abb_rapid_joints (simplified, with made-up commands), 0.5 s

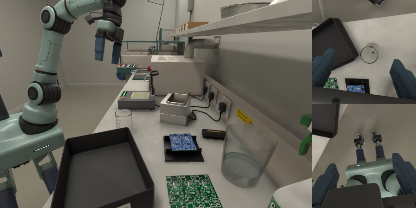R joints -56 24 -12 51 -16 112 38, 297 7 350, 0 0 -100, 0 -100 0, 94. L joints 23 -8 3 75 0 103 4, 240 354 304, 3 -27 -96, -45 86 -25, 94. Torso joints 282. Camera 800 53 375, -65 65 -39, 71 71 0
T_ROB_R: MoveAbsJ [-56.0,24.3,-12.3,51.4,-16.3,112.1,37.6], v10, fine, tool0;
T_ROB_R: g_MoveTo 94.0;
T_ROB_L: MoveAbsJ [23.3,-8.5,3.0,75.1,-0.1,102.5,3.7], v10, fine, tool0;
T_ROB_L: g_MoveTo 94.0;
Set_torso [281.6];

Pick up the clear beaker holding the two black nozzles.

T_ROB_R: MoveAbsJ [-56.0,24.2,-12.3,51.4,-16.4,112.0,37.6], v10, fine, tool0;
T_ROB_L: MoveAbsJ [34.3,-14.0,-12.8,101.4,31.8,84.4,27.3], v300, fine, tool0;
